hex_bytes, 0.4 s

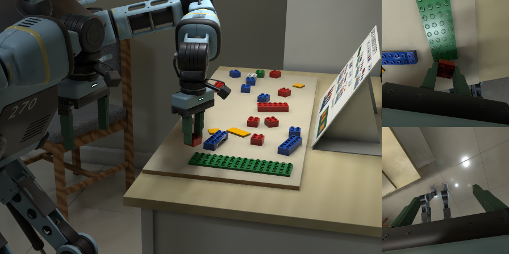R -210 464 1156, 0 100 0, -44 0 -90, 110. L 8 581 1426, 0 100 0, -65 0 -76, 30. Base. Camera 1436, 0 36 93, 100 0 0

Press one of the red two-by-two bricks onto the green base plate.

800800800800800800000A776F37BB7EF8124A5FEE800800800
